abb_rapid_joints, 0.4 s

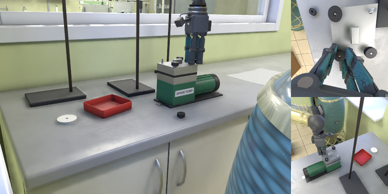R joints 150 52 43 105 -57 -88 -29, 662 -347 167, 0 -1 -100, 92 -39 0, 22. Torso joints 446. Camera 33 302 320, 77 -54 -32, -57 -82 2
MoveAbsJ [150.0,51.6,43.3,104.9,-57.3,-88.1,-29.4], vmax, fine, tool0;
g_MoveTo 22.2;
Set_torso [445.9];

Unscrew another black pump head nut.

MoveAbsJ [145.2,54.5,50.8,104.9,-60.1,-91.2,-77.3], vmax, fine, tool0;
g_MoveTo 0.4;
